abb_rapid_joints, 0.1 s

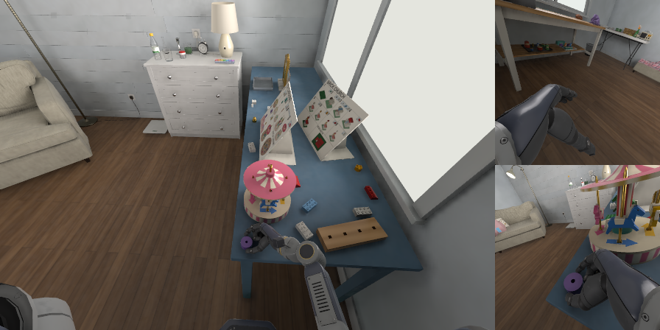R joints 35 -8 -39 86 53 -50 -13, 412 19 779, -11 76 -64, 99 15 0, 30, tips 15 15 125, 15 76 126, 7 44 74, -10 41 66, -21 39 60. L joints -42 -37 2 67 -28 -84 -134, 45 439 628, 37 67 -65, 87 -49 0, 96, tips 15 12 123, 21 -106 124, 4 -106 125, -13 -107 122, -28 -104 102. Torso joints 607. Base. Head 3 45. Camera 112 5 1471, 71 4 -71, 5 -100 0
T_ROB_R: MoveAbsJ [35.2,-8.0,-39.3,86.3,52.9,-50.3,-13.4], vmax, fine, tool0;
T_ROB_R: g_MoveTo 29.9;
T_ROB_R: Set_thumb [15.1,14.7,124.5];
T_ROB_R: Set_index [15.4,75.7,125.7];
T_ROB_R: Set_middle [6.5,43.6,73.9];
T_ROB_R: Set_ring [-9.7,40.5,66.3];
T_ROB_R: Set_little [-21.4,38.6,59.8];
T_ROB_L: MoveAbsJ [-42.1,-37.4,1.6,67.2,-28.1,-84.3,-133.8], vmax, fine, tool0;
T_ROB_L: g_MoveTo 96.0;
T_ROB_L: Set_thumb [15.0,12.0,123.1];
T_ROB_L: Set_index [21.1,-105.7,124.2];
T_ROB_L: Set_middle [4.0,-106.2,125.3];
T_ROB_L: Set_ring [-12.6,-106.9,121.5];
T_ROB_L: Set_little [-28.2,-104.4,102.2];
Set_torso [607.1];
Set_base [0.0,0.0,0.0];
Set_head [3.1,45.0];

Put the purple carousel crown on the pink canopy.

T_ROB_R: g_MoveTo 23.9;
T_ROB_R: Set_thumb [15.1,18.7,124.5];
T_ROB_R: Set_index [15.4,69.7,125.7];
T_ROB_R: Set_middle [5.8,43.4,73.2];
T_ROB_R: Set_ring [-9.7,40.6,66.4];
T_ROB_R: Set_little [-21.1,38.6,59.8];
